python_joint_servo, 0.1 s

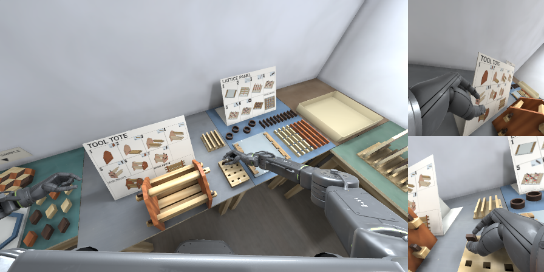R joints 46 31 -92 48 -3 38 124, 519 -103 50, -27 80 -53, 95 30 -3, 8, tips 12 24 104, 13 55 105, 5 36 62, -8 34 55, -18 33 50. L joints -24 82 -29 66 16 70 125, 331 484 200, 7 -94 -32, -99 -11 9, 8, tips 12 -25 105, 13 -53 105, 5 -36 62, -8 -33 56, -18 -33 50. Torso joints 923. Base. Camera 129 4 738, 63 1 -78, 2 -100 0
right.servo_j([0.811, 0.534, -1.610, 0.843, -0.053, 0.662, 2.166])
right.gripper.move(0.008)
right.move_thumb(0.012, 0.024, 0.104)
right.move_index(0.013, 0.055, 0.105)
right.move_middle(0.005, 0.036, 0.062)
right.move_ring(-0.008, 0.034, 0.055)
right.move_little(-0.018, 0.033, 0.050)
left.servo_j([-0.415, 1.440, -0.502, 1.146, 0.272, 1.214, 2.174])
left.gripper.move(0.008)
left.move_thumb(0.012, -0.025, 0.105)
left.move_index(0.013, -0.053, 0.105)
left.move_middle(0.005, -0.036, 0.062)
left.move_ring(-0.008, -0.033, 0.056)
left.move_little(-0.018, -0.033, 0.050)
torso.move(0.923)
base.move(0.000, 0.000, 0.000)

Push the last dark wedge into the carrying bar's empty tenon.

right.servo_j([0.807, 0.530, -1.609, 0.842, -0.053, 0.656, 2.162])
right.move_thumb(0.013, 0.024, 0.104)
right.move_index(0.012, 0.055, 0.105)
right.move_middle(0.005, 0.037, 0.062)
right.move_ring(-0.008, 0.033, 0.055)
left.gripper.move(0.007)
left.move_thumb(0.012, -0.025, 0.104)
left.move_ring(-0.008, -0.033, 0.055)
